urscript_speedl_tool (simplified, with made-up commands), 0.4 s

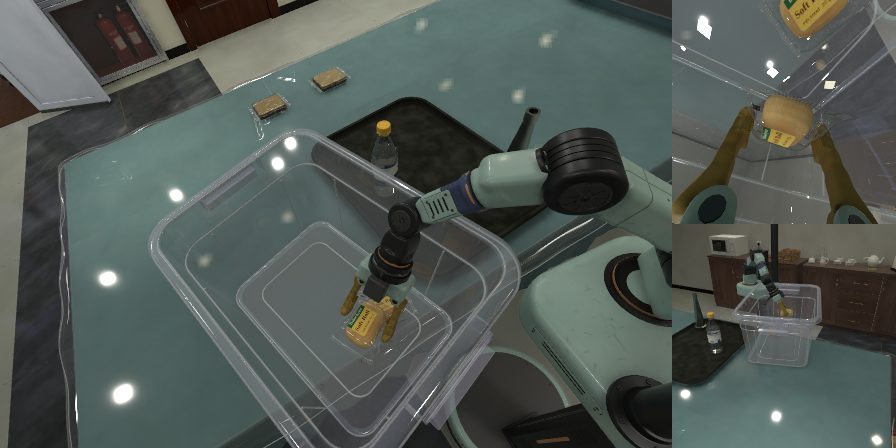R -26 594 206, -36 86 -37, 81 9 -58, 70. Camera 756, -12 81 58, 99 14 0

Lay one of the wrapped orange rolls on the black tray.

speedl(in_tool([-0.001, -0.026, -0.262, 0.06, 0.10, 0.17]), a=5)
rq_move(78)
